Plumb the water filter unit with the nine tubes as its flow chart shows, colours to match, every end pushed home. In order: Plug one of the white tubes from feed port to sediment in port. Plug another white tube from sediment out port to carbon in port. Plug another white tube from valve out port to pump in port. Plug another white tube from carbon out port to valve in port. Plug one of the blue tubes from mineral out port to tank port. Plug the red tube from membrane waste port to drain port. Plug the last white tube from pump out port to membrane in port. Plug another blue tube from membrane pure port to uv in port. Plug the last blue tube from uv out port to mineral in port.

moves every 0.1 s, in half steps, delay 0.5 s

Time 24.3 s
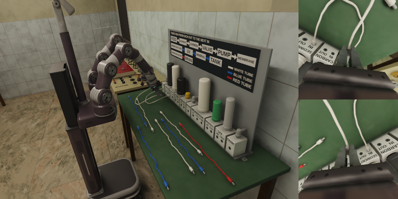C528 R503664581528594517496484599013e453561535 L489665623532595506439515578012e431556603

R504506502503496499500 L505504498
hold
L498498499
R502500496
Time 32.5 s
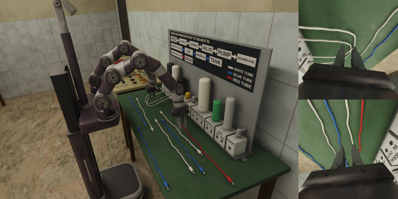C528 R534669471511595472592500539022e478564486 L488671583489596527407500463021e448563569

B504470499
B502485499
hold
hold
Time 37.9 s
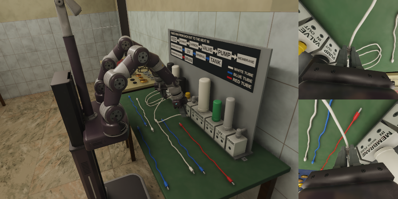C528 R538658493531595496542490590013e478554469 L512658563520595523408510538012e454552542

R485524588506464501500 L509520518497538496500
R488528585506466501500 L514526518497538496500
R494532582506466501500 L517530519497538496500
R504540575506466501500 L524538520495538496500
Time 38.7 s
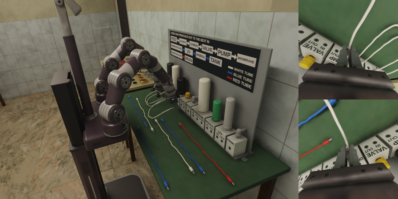C528 R530665530528594518493484598013e479562485 L516666571533594504441517579012e457556553

R503506504503496499500
L497498496500500500500
hold
L498498499
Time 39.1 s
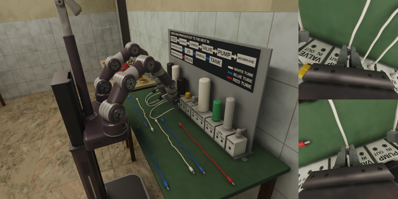C528 R532674545522594526470481594013e484573492 L521675576535594493462521590012e462566561

hold
hold
R500496496 L500496496
hold
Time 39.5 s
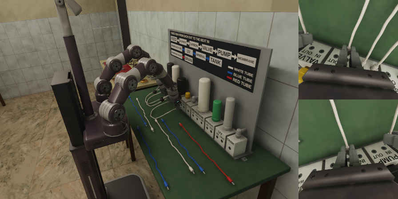C528 R534677547521593529466479592013e486576493 L523677577535593491466521592012e464569562

hold
L499498497
hold
hold
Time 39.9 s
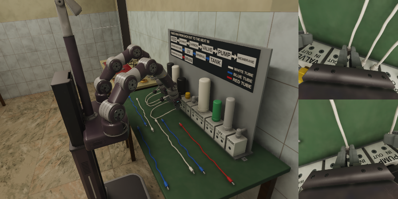C528 R534677547521594529466479592013e486576493 L523677577535593491466521592012e464569562

R508500497 L504498502
R515500496501500498500 L510498507
R519500498 L514498509
R517498501 L514498507501500498500
R513498504 L515498505
R513498504 L515496505
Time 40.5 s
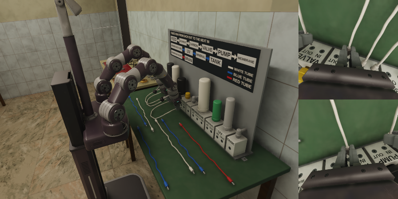C528 R534677547521594529466479592013e486576493 L524677577535593491466521592012e464569562

R516498503 L516498503
R520496505 L518498504
R525498508 L525498508
R531498510 L531498510
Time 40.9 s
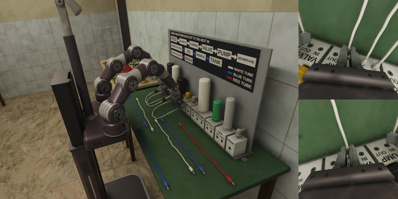C528 R538677547521593529466479592013e488577493 L526677578535593491466521592012e465571563

R532496511 L531496508
R536496513 L535496510
R538498514 L539496512
R540498515 L540498513
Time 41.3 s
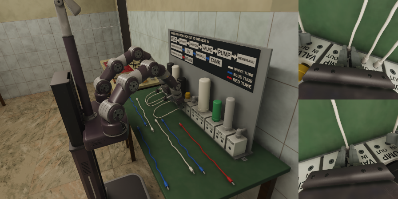C528 R540677548520594528466480592013e490580494 L529677579534593491466521592012e467573564

R540498515 L540498513
hold
hold
hold
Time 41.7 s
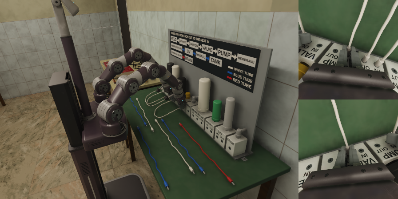C528 R541677548518594527466480592013e491583494 L530677580532594490466521592012e468575564

R522498506 L522498504
R510500503 L509500500
R498500499 L497500496
R493500497 L490500493
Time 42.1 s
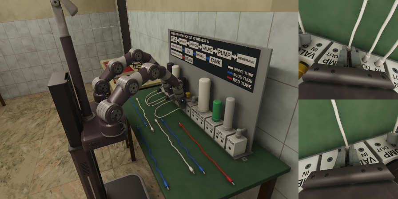C528 R542677548518594527466480592013e492584494 L531677580532594490466521592012e469576564

R492500494 L490500493
hold
R494500495
hold
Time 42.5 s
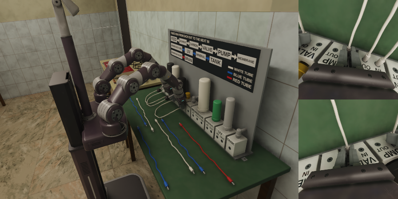C528 R542677548520594528466480592013e491582494 L531677580534594491466521592012e468575564

R492500494500500500510 L490500493499500502510
R494500495500500500509 L490500493
R496498498 L495498496
L501498498
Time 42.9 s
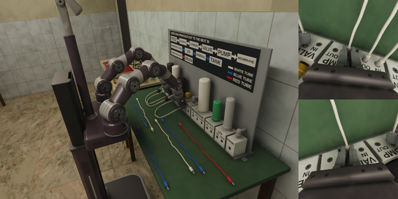C528 R542677548522593529466479592013e490580494 L531677580536593492466521592012e467573564

R501498498500502500500 L501498498
R495484487500508500500 L491484496500492500500
R488468470500518500500 L480468491502484501500
R483460443498528499500 L471460477504474502500
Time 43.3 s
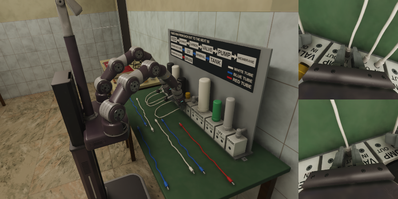C528 R541677548522593529466479592022e489580494 L530677580535593492466521592022e467573563

R483462419496534500500 L466462468504466502500
R486470400496536500500 L465468461504464502500
R488476390496538500500 L465476457505464504500
R490484387493538501500 L467484453504464506500
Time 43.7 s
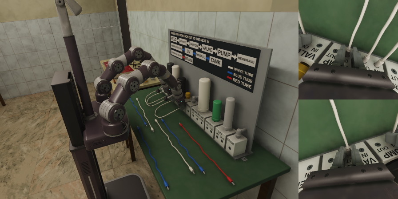C528 R541676547523593529469479593022e489579493 L530676580535593492464521591022e466572563

R490488387493536501500 L467486453505464504500
R491490385493536501500 L467488453505464504500
R490492382493536501500 L468490451504466506500
R492494383494534504500 L470494452502466505500
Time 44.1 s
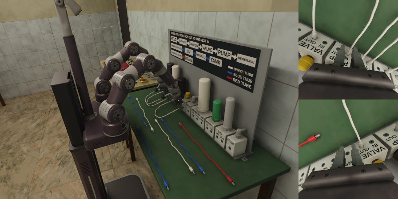C528 R538669532529593521490481598022e484567486 L523669574535594502444519581022e461562556

R493494384494534504500 L469496454503466504500e496494463
R493498384492534503500 L469498454503466504500e498494463
R493500384492534503500 L469498454502466505500e499496464
R493500384494534504500 L469500454502466505500
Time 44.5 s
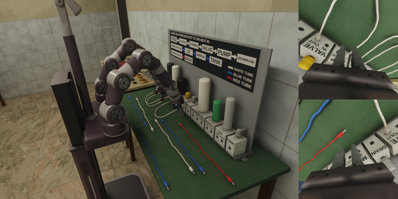C528 R536666508532594510517484597022e481560476 L516666564530594513425515564022e458556546

R495502385495534502500 L471502455502468505500
R493506384495536502500 L471506455501468507500
R494508386494536504500e513502460 L469510454501466507500
R494510386494536504500e520506459 L471512455500464504500
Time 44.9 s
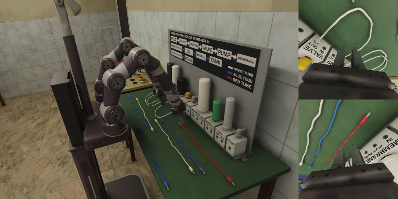C528 R535665484531595498541488591022e479556466 L510665554523595522411511544022e456554538

R494514386494536504500 L472516458500464504500
R494520391496536505500 L471520459499466506500
R494526391496538505500 L471524459499464506500
R495530394496538505500 L472532462498464504500
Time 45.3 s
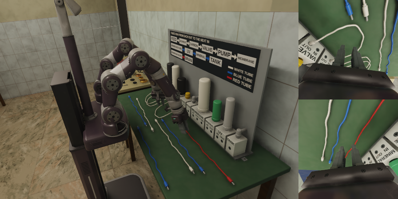C528 R534666459528595488562492578022e479555456 L504666544513595528403507522022e456554530

R496534403496536505500 L474536466498466504500
R498532426496530503500 L479532474498472504500
R497524450497522501500 L484526483499480502500
R497512474 L490514493497490501500
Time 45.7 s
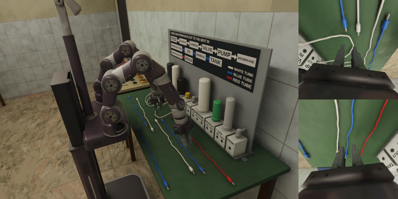C528 R534670435520596480580496559022e483557447 L498669534501595530400503495022e459557524

R497502492498504499500
hold
hold
hold
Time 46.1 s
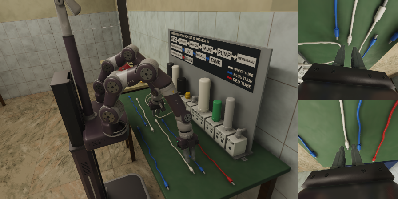C528 R533677415511596474593500537022e490564437 L493676526491595529404500471022e463563519

hold
hold
R496498503
hold
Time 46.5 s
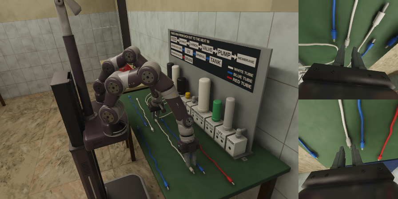C528 R533679412509596473595500532022e491566435 L492678525489596527406499467022e464564519

hold
hold
R499510506498498499500 L504514500501498498500
R500522509498496499500 L509530500502498496500
R501528507 L507534499
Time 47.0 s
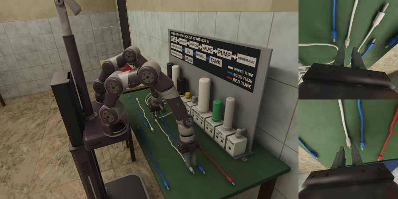C528 R533679412509596473595500532022e491566435 L492678525489596527406499467022e464564519

R498528504 L500530500
R497524501 L497526501
R497520501 L496520500
R497510501 L497512501
hold
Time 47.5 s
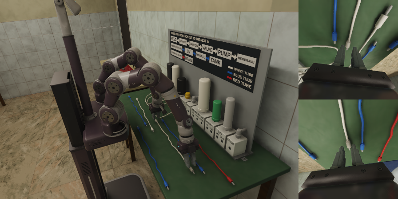C528 R533682413510596472594500534022e492568436 L493682525490596528406500466022e466567518

R497500501
hold
R497500501499500502478 L499500502500500500478
hold
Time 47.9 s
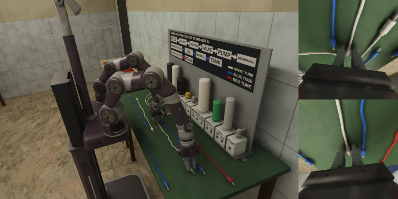C528 R533687413510596472594500534022e494572436 L494688525490596528406500466022e469571517

hold
hold
hold
L497500501
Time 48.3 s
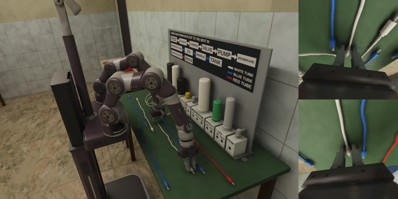C528 R533688413510596472594500534022e494572436 L494688525490596528406500466022e469571517

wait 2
R496476503500498500500 L497476501500502500500
R497448505500494500500 L498450504500506500500
R496420518501490498500 L497422510500510500500
R493406532501486498500 L499406520500514500500
R495408553501480498500 L502408532501518498500
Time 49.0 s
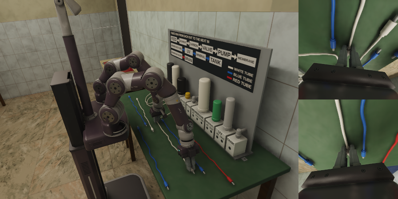C528 R534688413510596472594500534013e494573436 L494688525490596528406500466013e469571517

R495420571501476498500 L504420542501524498500
R494440586503472499500 L508440553501528498500
R495454599504468497500 L509454560502530496500
R495470608504468497500 L510470562502532496500
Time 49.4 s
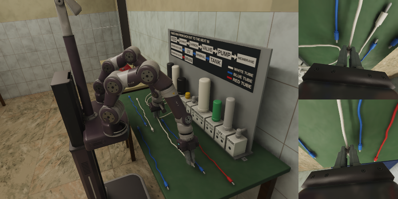C528 R533676416512595473592499539013e489565437 L494676526492596528404501471013e464564519

R493482612504468497500 L511480565502532496500
R493490612505468498500 L511488565500532496500
R492494614505468498500 L511494565500532496500
R492498614505468498500 L508498566500532496500
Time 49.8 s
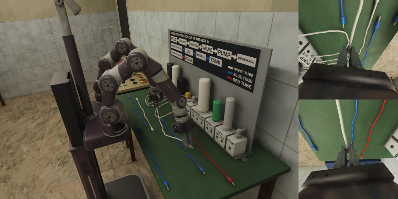C528 R532661431519595476583497556013e479553444 L495661536500596529401503489012e454553525

R490500613505466498500 L508498566500532496500
R490502613505466498500 L508500566500532496500
R490504613505466498500 L506504567500532496500
R490506615505468498500 L506506567498530495500
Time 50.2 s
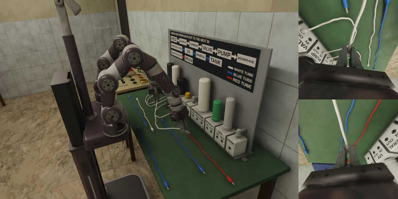C528 R531657455525595483568495573013e473550453 L498657549509596528401505513012e449549533

R490508615507468499500 L506506567497530496500
R490510613506466501500 L506508567499532497500
R489512612504466500500 L506510567500532496500
R487512611505468498500 L505512564498532495500
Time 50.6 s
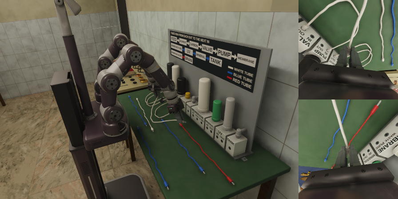C528 R530657478530595492549492587013e472551461 L500657564518595524407508536012e448548541

R487514611507468499500 L504514566497532496500
R489518612506466501500 L506516567497534496500
R493522612506464501500 L508520566497534496500
R498528610506464501500 L513526566499536497500
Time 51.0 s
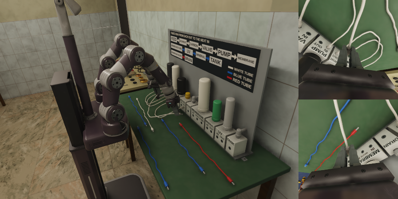C528 R528659502531595502526490596013e473554471 L502659578525595518418511557013e448549550

R503532606506464501500 L516530563499536497500
R508540599506464501500 L522538561497536496500
R513544588507466499500 L524544556497534496500
R516544568507472499500 L524542543499528497500
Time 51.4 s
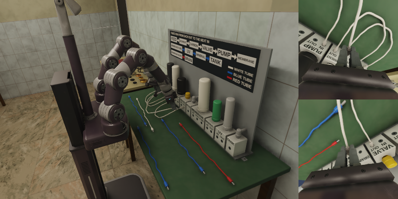C528 R526663526529595511503487599013e474559482 L503663593531595509434515574013e449553562

R517534544504480500500 L520532527501520498500
R509518518 L513516511
R503504504503496499500
L497496496500500500500
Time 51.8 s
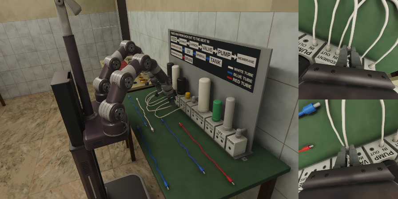C528 R527671548524595521478484596013e479570493 L507671607533594498456518588013e452564575

hold
hold
hold
hold
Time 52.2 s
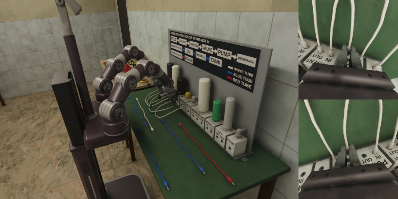C528 R530677557522594526467482593013e483580499 L511677613534594494466518592013e456574582

R498498495 L500496496
L501496494
R500498496
hold
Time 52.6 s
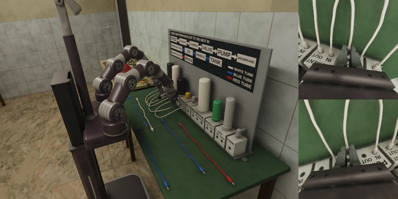C528 R530677556522594526466482592013e483580499 L511677613533594493466518592013e456574582

hold
hold
R506494496 L503498504501500498500
R516494494 L506498510
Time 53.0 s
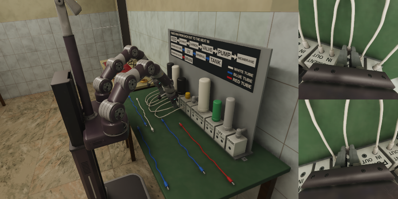C528 R530677556522594526466482592013e483580499 L511677612533594494466518592013e456574582

R519496498 L511498510501500498500
R517498501 L515498505
R516498503 L514498502
R516496503501500498500 L514496502
R516496503 L516496503
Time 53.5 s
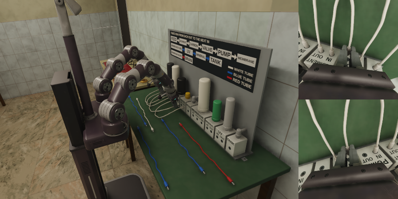C528 R531677556522594527466482592013e483580498 L511677613534594494467518592013e456574582

R518498504 L518498504
R523496507 L523498507
R531496510 L531496510
R532496511 L532496511
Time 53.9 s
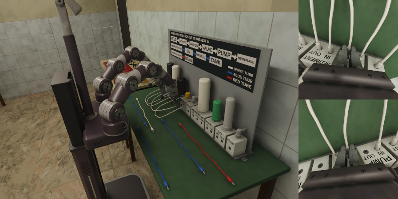C528 R535677557522594526466482592013e485582499 L515677615534594494466518592012e457576583

R534496512 L534496512
R538496514 L538496514
R540496515 L540496513
R540496515
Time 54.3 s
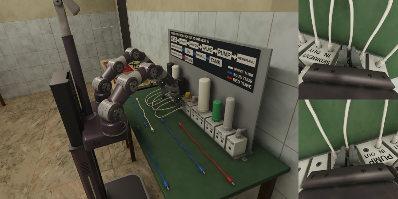C528 R537677557521594526466482592013e487585499 L517677616533594493467519592012e459579583

hold
R538496514506502492500
hold
hold
